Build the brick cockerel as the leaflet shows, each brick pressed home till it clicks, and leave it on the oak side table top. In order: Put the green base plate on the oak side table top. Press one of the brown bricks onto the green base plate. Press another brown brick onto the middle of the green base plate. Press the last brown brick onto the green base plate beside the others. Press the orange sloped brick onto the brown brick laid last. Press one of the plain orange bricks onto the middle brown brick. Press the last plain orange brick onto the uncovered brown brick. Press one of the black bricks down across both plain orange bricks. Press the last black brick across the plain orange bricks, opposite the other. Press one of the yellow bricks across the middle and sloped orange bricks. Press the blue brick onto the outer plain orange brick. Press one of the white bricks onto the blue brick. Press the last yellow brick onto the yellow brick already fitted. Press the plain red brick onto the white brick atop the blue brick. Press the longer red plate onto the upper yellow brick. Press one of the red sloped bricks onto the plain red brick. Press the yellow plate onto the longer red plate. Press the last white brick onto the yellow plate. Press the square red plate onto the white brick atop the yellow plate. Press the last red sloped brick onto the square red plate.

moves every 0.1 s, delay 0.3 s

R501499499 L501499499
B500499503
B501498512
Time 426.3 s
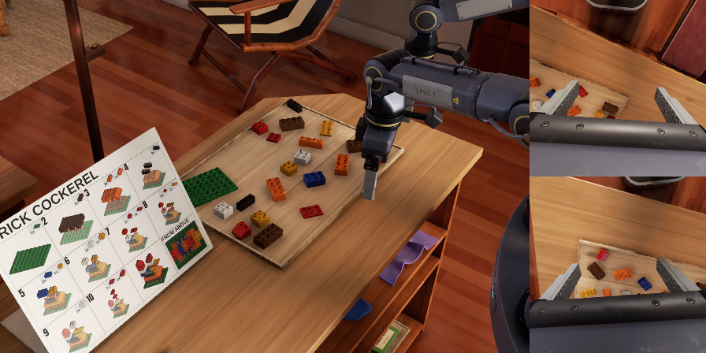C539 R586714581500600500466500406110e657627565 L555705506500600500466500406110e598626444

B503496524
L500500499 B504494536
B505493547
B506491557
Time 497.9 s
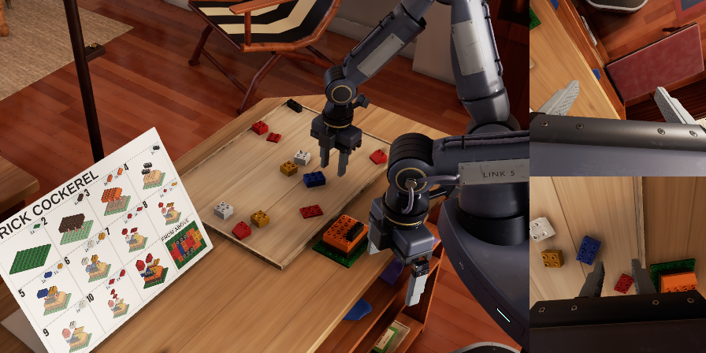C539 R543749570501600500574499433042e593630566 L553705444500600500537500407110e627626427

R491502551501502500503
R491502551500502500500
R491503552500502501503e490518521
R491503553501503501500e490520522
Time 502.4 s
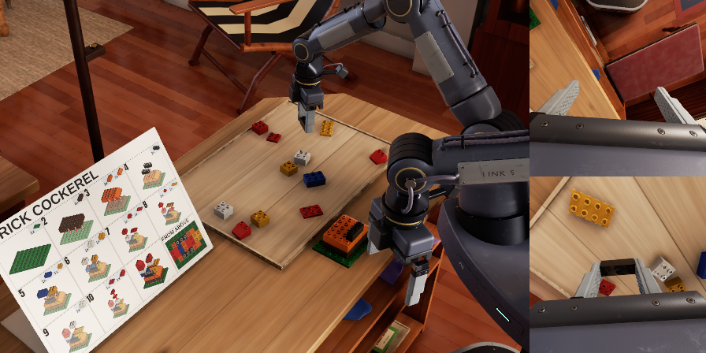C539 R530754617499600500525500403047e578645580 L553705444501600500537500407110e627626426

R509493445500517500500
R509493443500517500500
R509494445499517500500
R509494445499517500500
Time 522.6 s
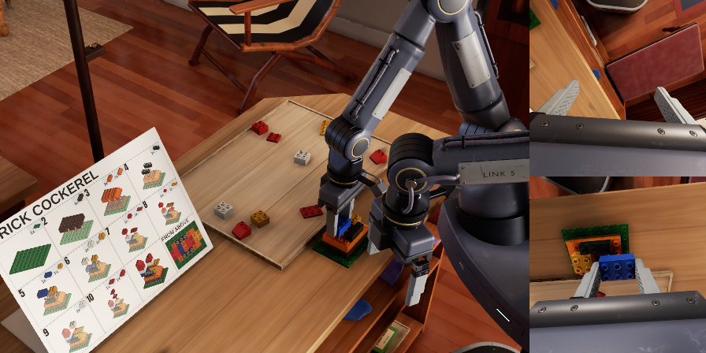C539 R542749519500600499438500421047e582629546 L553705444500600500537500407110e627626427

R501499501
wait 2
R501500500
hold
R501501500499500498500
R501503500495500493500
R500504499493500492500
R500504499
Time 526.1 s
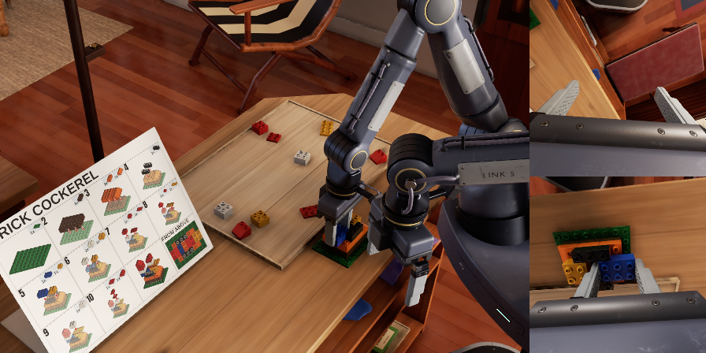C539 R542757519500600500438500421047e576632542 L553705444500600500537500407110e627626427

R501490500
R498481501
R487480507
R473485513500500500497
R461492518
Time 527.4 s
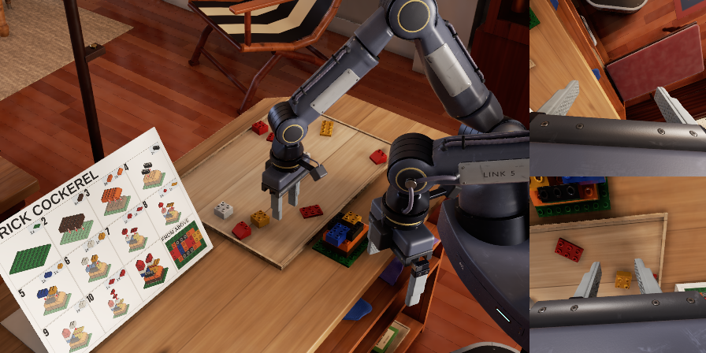C539 R514750533501600500437500422048e567639547 L553705444500600500537500407110e627626427

R456511521
R464514517
R475514511500501501500
R488509506
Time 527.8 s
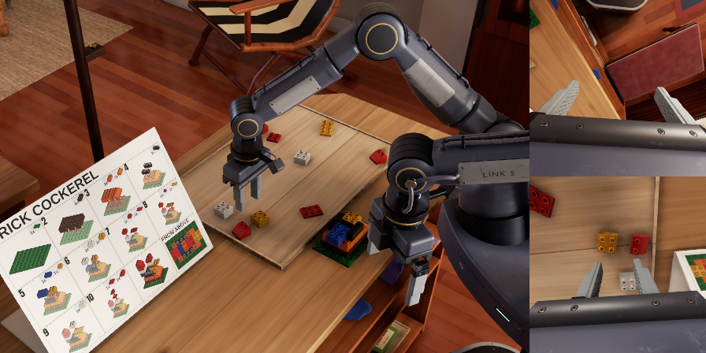C539 R491754544500600500437500423044e555651548 L553705444500600500537500407110e627626427

hold
hold
R501498499
R500500499
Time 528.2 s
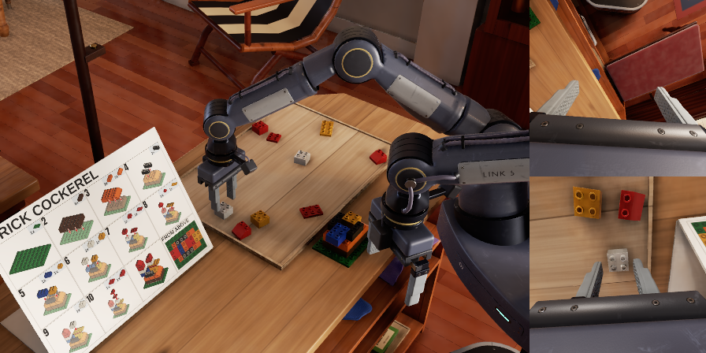C539 R479760550500600500436500423044e547662549 L553705444500600500537500407110e627626427

R500505499
R501511499
R501513500
R502512500
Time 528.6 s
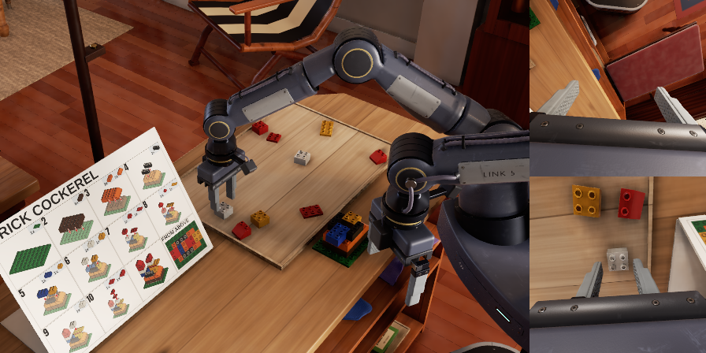C539 R478760549500600500436500423044e547662549 L553705444500600500537500407110e627626427

R502507499500501500500
R501502499
hold
R501499500500500500460
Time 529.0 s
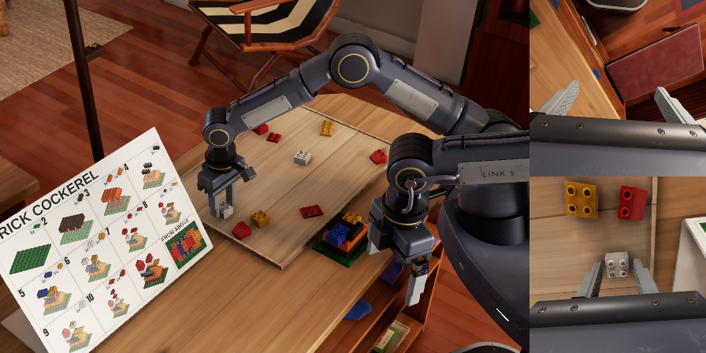C539 R478765549500600500436500423044e546665549 L553705444500600500537500407110e627626427

R501499500500500500460
R501499500500500500460
hold
R501498500500500500469
hold
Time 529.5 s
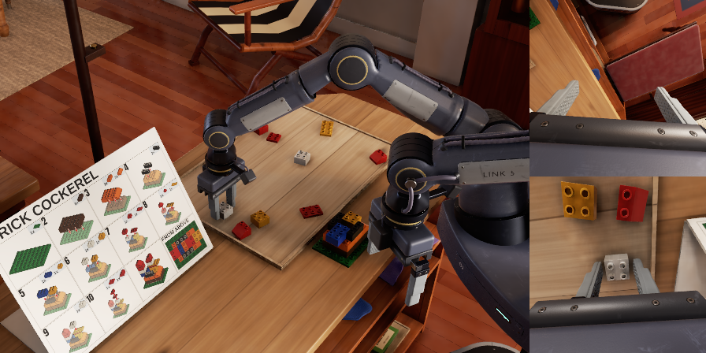C539 R478766549500600500435500424043e545666549 L553705444500600500537500407110e627626427

hold
R501496499
R503490498
R512480494
R523473489500499500500
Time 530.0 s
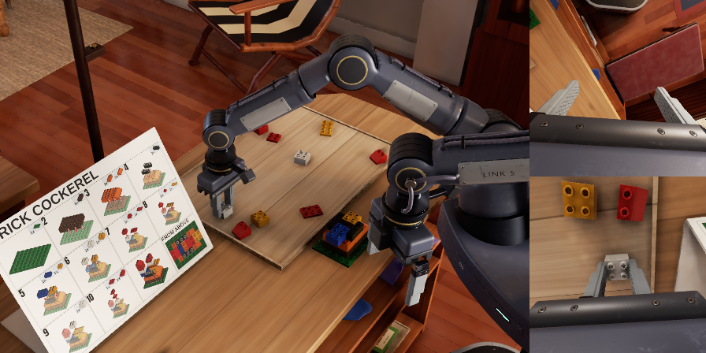C539 R478766549500600500435500424031e545666549 L553705444500600500537500407110e627626427

R535472483
R543477479500499500500e528463499
R547482476e529466499
R549486475
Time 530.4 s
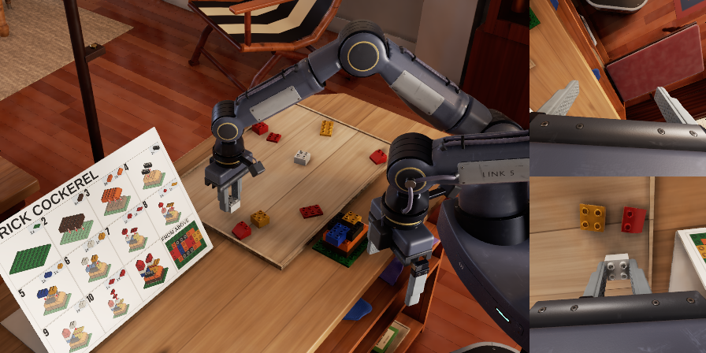C539 R485757546500600500436500423031e550658549 L553705444500600500537500407110e627626427

R550488475
R550489475500499499500
R550490475
R550492475500499500500
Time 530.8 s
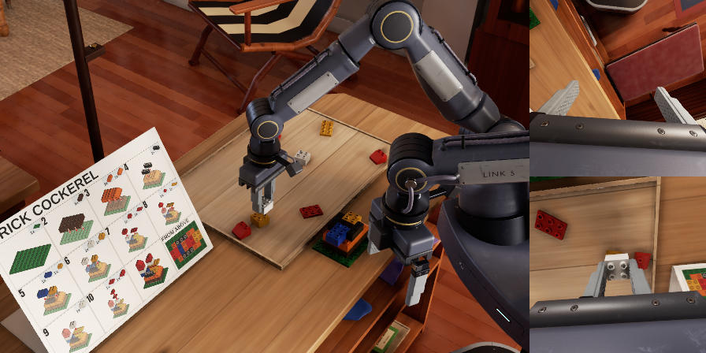C539 R504751536499600500436500423031e562643548 L553705444501600500537500407110e627626427

R549494476
R548496477
R540501480500499499500
R529506485
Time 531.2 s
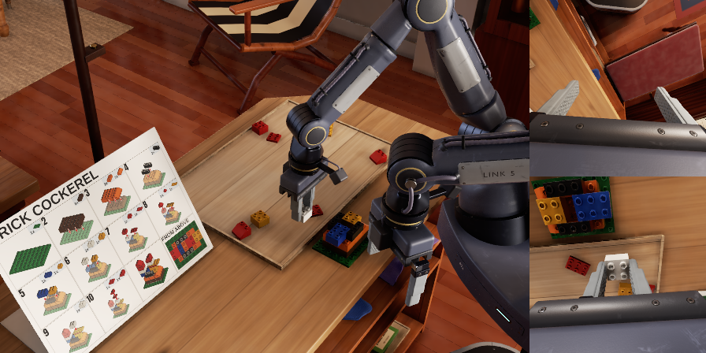C539 R525747526499600500438500422031e575633546 L553705444501600500537500407110e627626427

R516506492
hold
hold
R501499500
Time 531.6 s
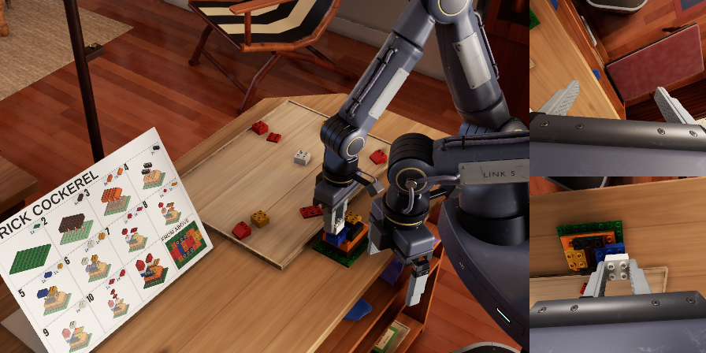C539 R540748518500600500438500421031e582629545 L553705444500600500537500407110e627626427

hold
R501502501
R501505502
R502506501
R501505500
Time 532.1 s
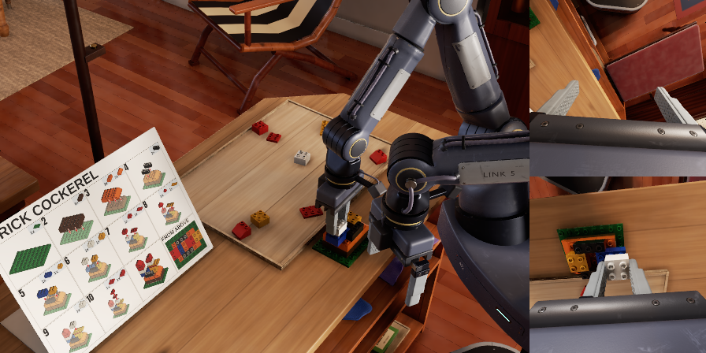C539 R540748518500600500438500421031e582629545 L553705444500600500537500407110e627626427

R501506500
R501507500
R501509500
R501510500
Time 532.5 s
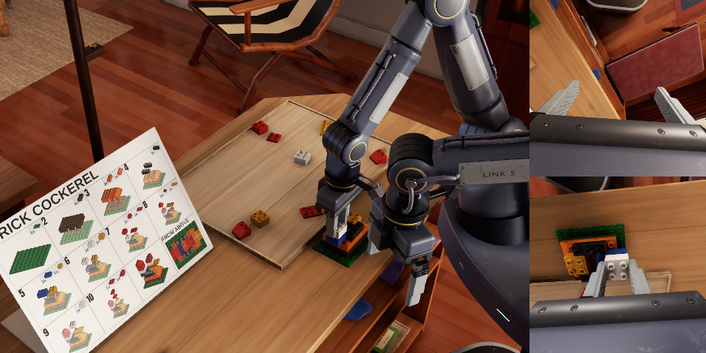C539 R540751518500600500438500421031e580629544 L553705444500600500537500407110e627626427

hold
hold
hold
R501504500
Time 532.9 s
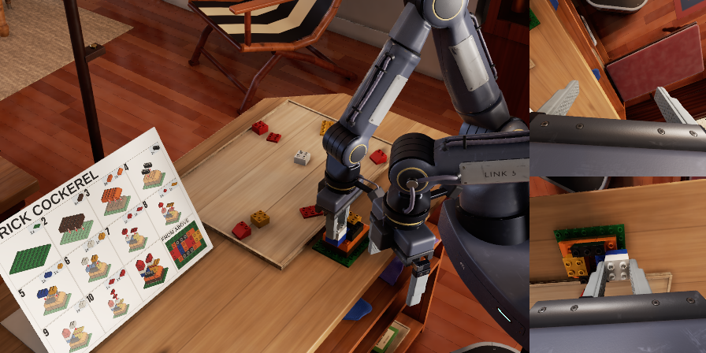C539 R540752518500600500438500421031e579630543 L553705444500600500537500407110e627626427

R501500500500500500511
R501499500
hold
hold
R502498501
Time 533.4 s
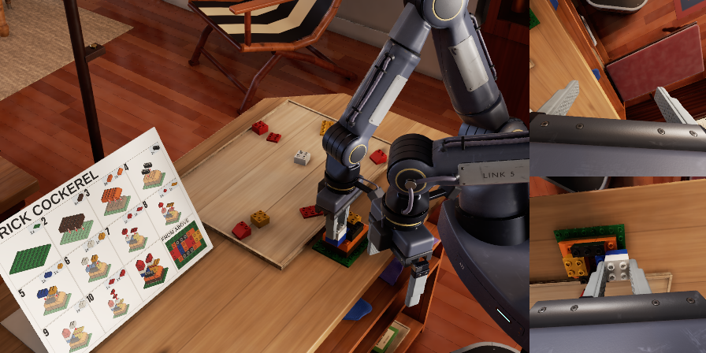C539 R540752518500600500438500421033e579630543 L553706444501600500537500407110e626626427

R501489500
R499480501
R491476505500502500500
R482479511500504500500
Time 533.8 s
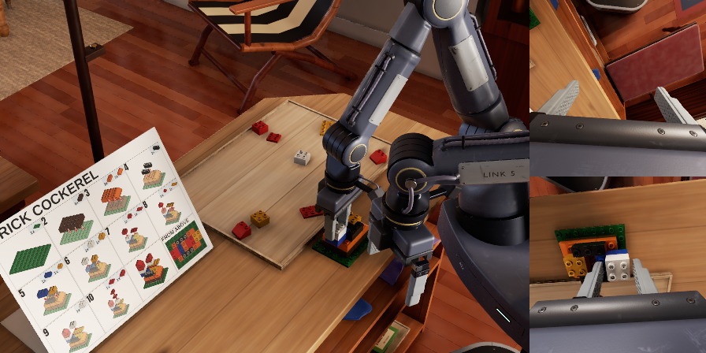C539 R541752518500600500438500421042e579630543 L553705444500600500537500407110e627626427

R471490517500505500500
R465501521500506500500
R462509523500506500500
R461513523500506501500
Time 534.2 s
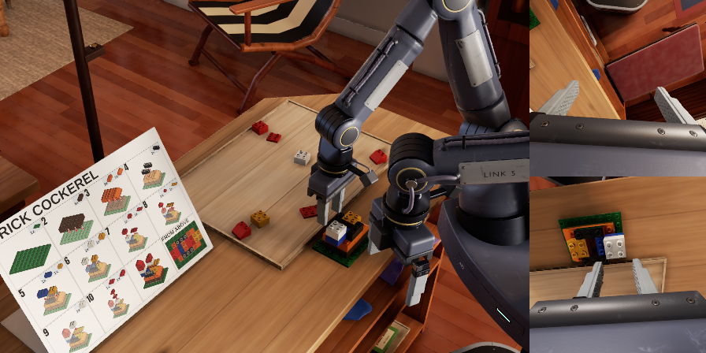C539 R535743521500600500435500424042e584628547 L553705444500600500537500407110e627626427

R462515523500506501500
R462516522500506500500
R463518522500507500500
R467520520500506501500
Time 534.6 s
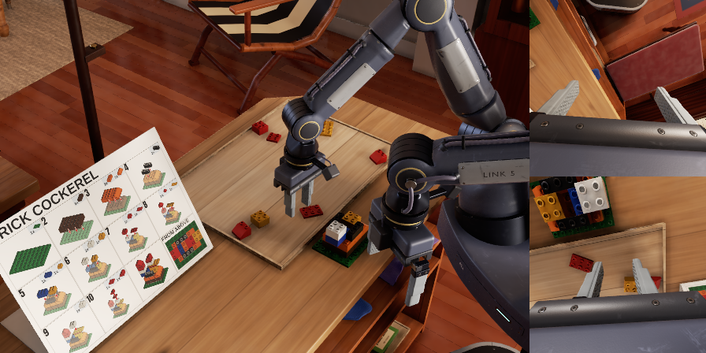C539 R518747531500600500429500430042e575633546 L553705444500600500537500407110e627626427

R474521516500505501500
R483518510500503501500
R493510504
R499503501
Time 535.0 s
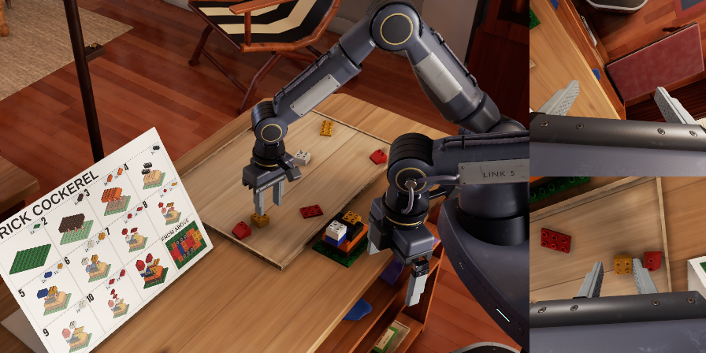C539 R503755540501600500423500436042e562643546 L553705444500600500537500407110e627626427

hold
hold
hold
hold
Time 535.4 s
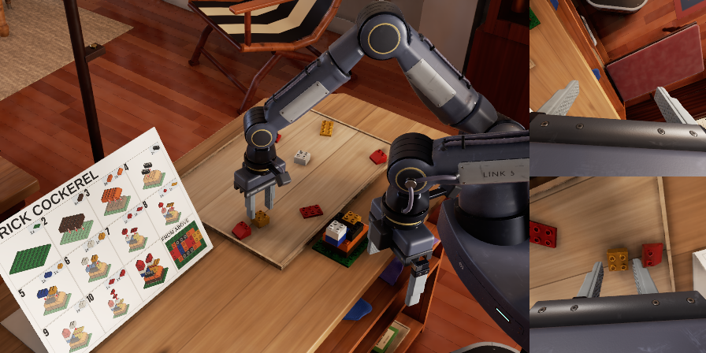C539 R500760542500600500422500438042e557647547 L553705444500600500537500407110e627626427

R501499499
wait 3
R501505499e496504502
R501511500e493508502
R501514500e492509500
R501513500e493509499
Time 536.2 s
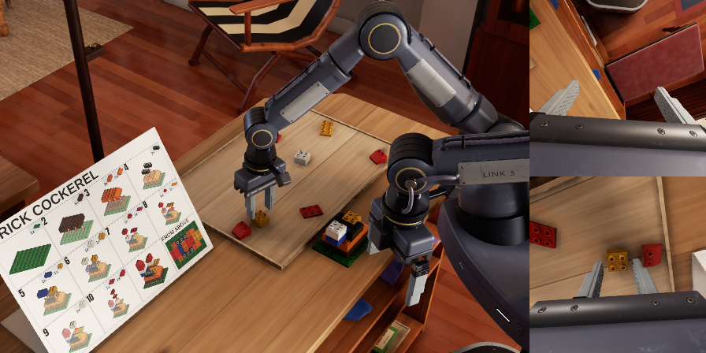C539 R500760542500600500422500438042e558647546 L553705444500600500537500407110e627626427

R501507500e495506499
R501502500e498503499
Re499501499
R501499499501500500460
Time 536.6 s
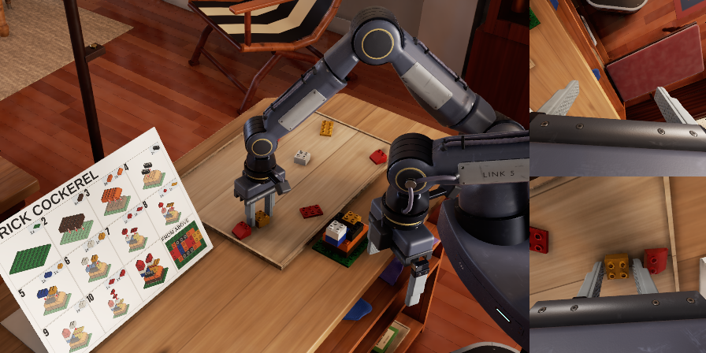C539 R500766542500600500422500438042e555650547 L553705444500600500537500407110e627626427

R501499500501501500460
R501499500500500500460
R501499500500500500462
hold
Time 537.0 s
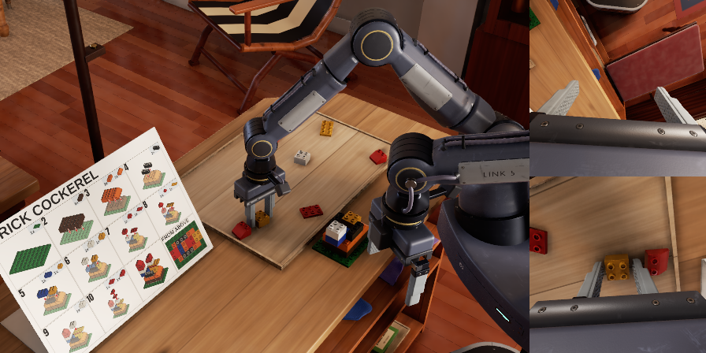C539 R500766542500600500422500438042e555651546 L553705444500600500537500407110e627626427

hold
R501498499
R501495499
R503490499
R513481498500498500500
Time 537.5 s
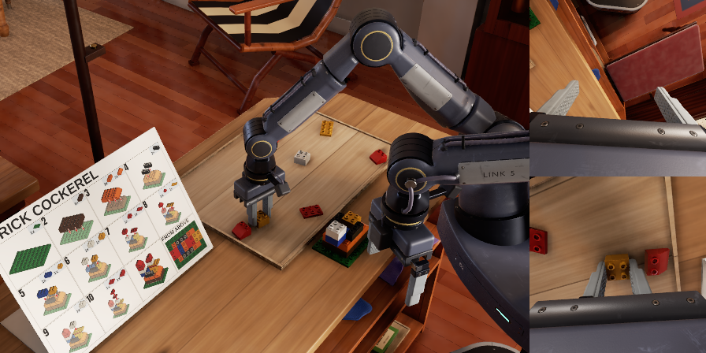C539 R500766542500600501421500438031e554651546 L553705444500600500537500407110e627626427

R525473495500496500500
R537471492500495500500
R544473490500494500500
R548474489500494500500
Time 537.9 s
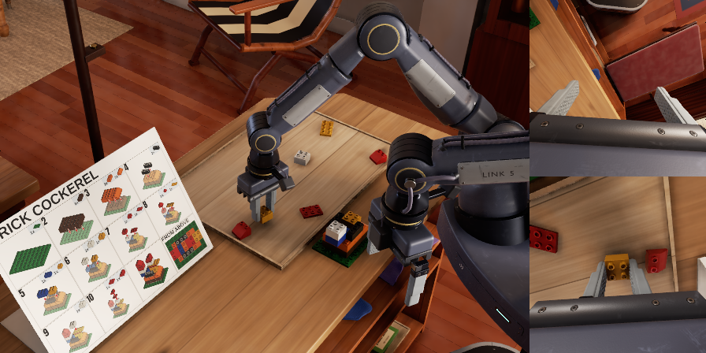C539 R503760541500600500423500437031e557648546 L553705444501600500537500407110e627626427

R549476489500494499500
R550478489500494499500
R550481490500494499500
R552487489500494499500
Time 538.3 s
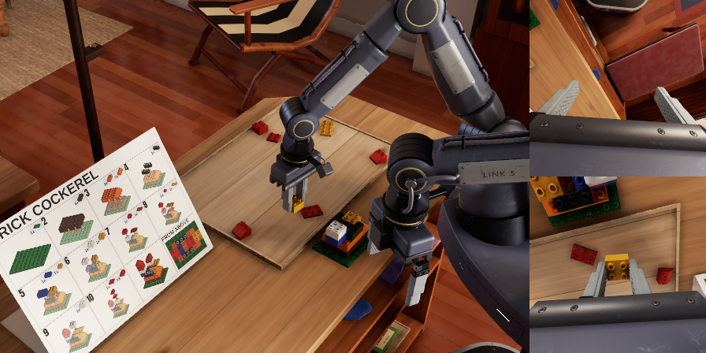C539 R521749537499600500428500430031e572635548 L553705444501600500537500407110e627626427

R549497489500494499500
R538510491500495500500
R522518495500497500500
R510514498
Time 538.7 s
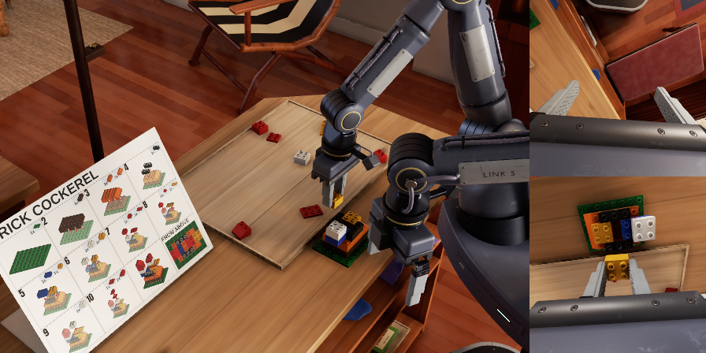C539 R542743532500600500435500424031e589627553 L553705444500600500537500407110e627626427

hold
R501500500
hold
R501500500500499500500
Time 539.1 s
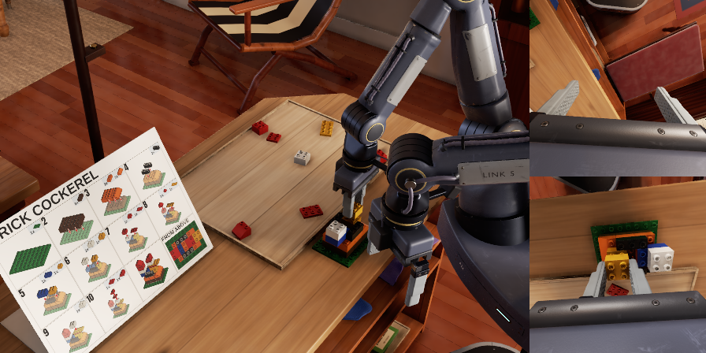C539 R550748530500600500438500422031e591626553 L553705444500600500537500407110e627626427

R500502500
R500504500
R500505500
R501505500
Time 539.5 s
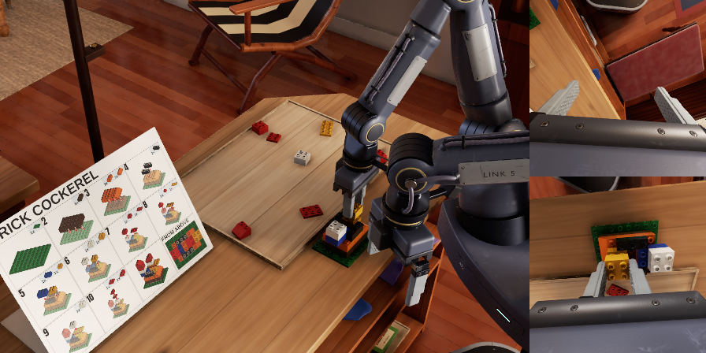C539 R550749531500600500438500421031e591626553 L553705444500600500537500407110e627626427

R501507500
R501508500
R501509500
R501509500
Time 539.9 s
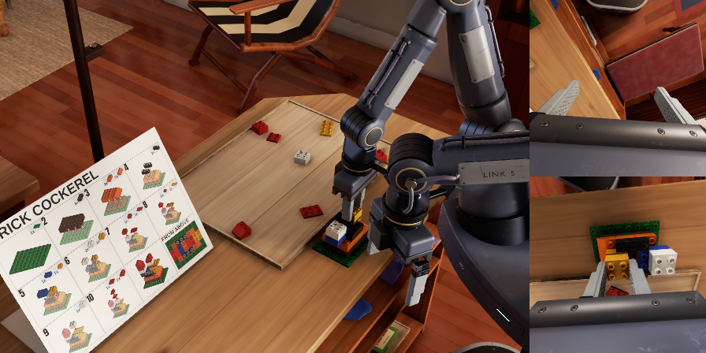C539 R550751531500600500438500421031e588627552 L553705444500600500537500407110e627626427

R501510500
hold
hold
R501504501
R501500501500500500511
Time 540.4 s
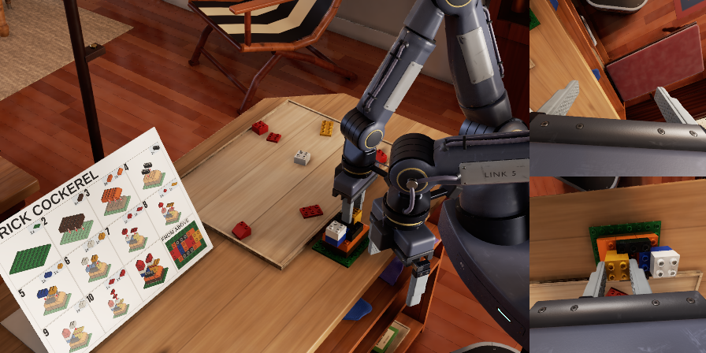C539 R550752531500600500438500421031e587627551 L553705444500600500537500407110e626626427

R501499500
R502499500
hold
hold
hold
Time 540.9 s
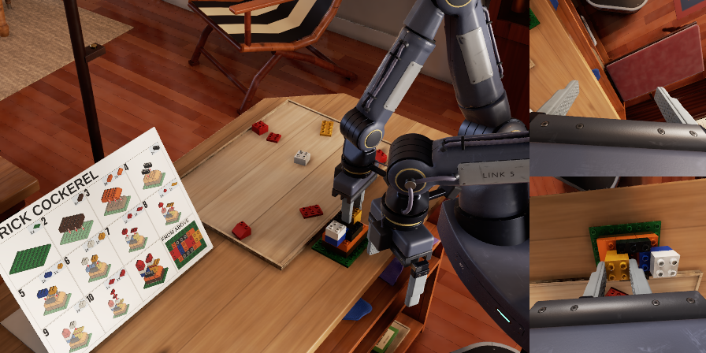C539 R550752531500600500438500421031e587627551 L553705444500600500537500407110e627627427

R501498500
R501489500
R499480502
R493480514
R487486528500501500500
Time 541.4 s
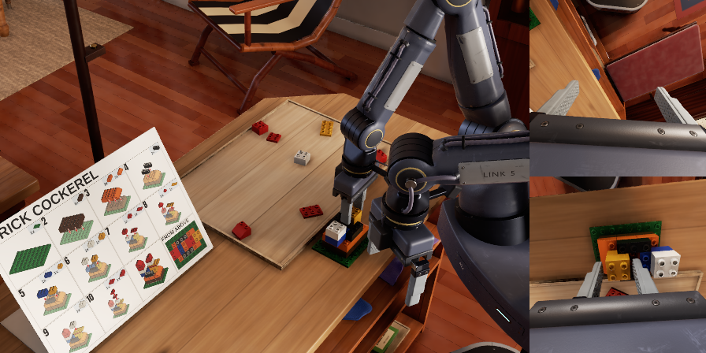C539 R550752531500600500438500421042e587627551 L553705444500600500537500407110e627626427

R481493540500503500500
R478497545500503500500
R477500547500503500500
R478501548501503500500
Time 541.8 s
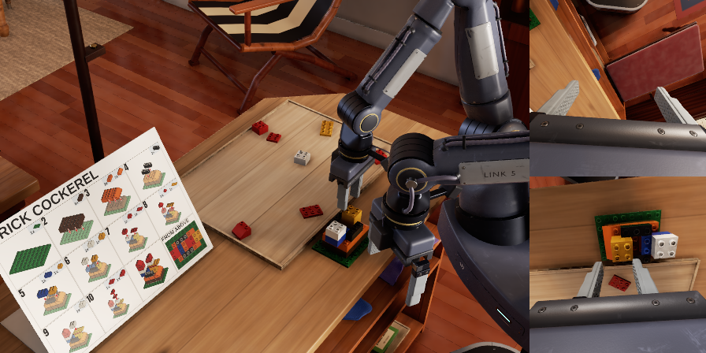C539 R547745536500600500438500422042e594626555 L553705444500600500537500407110e627626427

R478502547501503500500
R478502546500503500500
R478502547500503500500
R477503547501502501500
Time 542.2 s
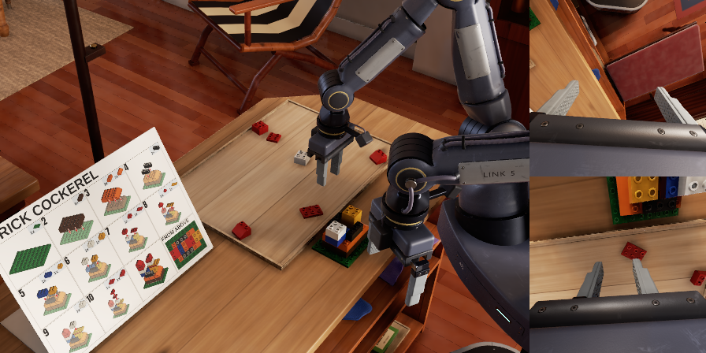C539 R538745556500600500434500425042e590628558 L553705444500600500537500407110e627626427

R478503547501502501500
R478503547500503501500
R478504547500503500500e478521517
R477505547500503500500
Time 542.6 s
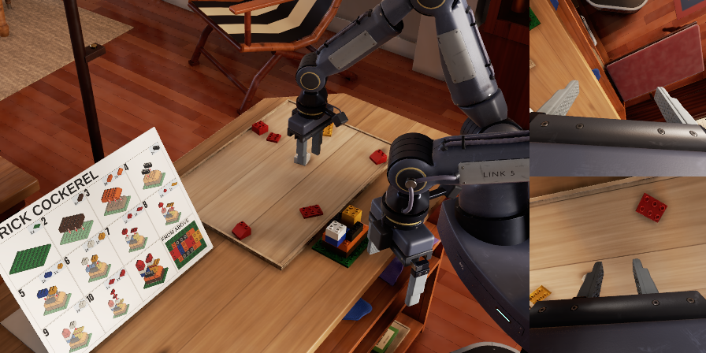C539 R528746576500600500431500427042e582632561 L553705444500600500537500407110e627626427

R477505547501503500500
R478505546501503501500
R479507545500503501500
R478508546500503501500
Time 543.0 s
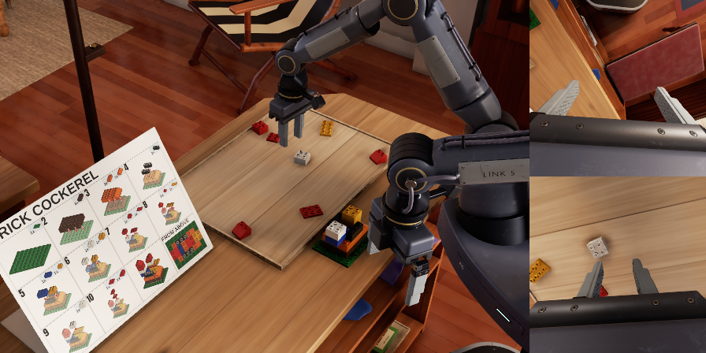C539 R518748597501600500429500430042e572641567 L553705444500600500537500407110e627626427

R477511545501503501500
R479513542501503501500
R484517534
R490518522500501500500
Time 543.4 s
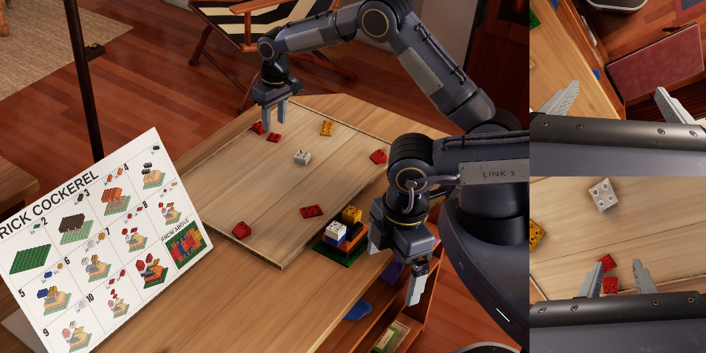C539 R508751617500600499425500433042e563655575 L553705444500600500537500407110e627626426

R495511511
hold
hold
hold
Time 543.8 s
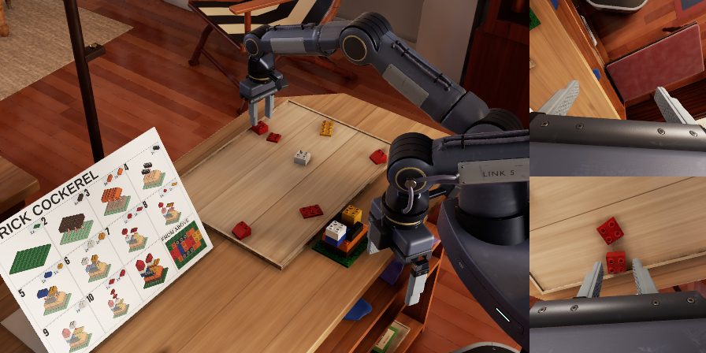C539 R501758631501600499424500436042e557673583 L553705444500600500537500407110e627626426

R501505500
R501511500
R501514500500501501500
R501512500
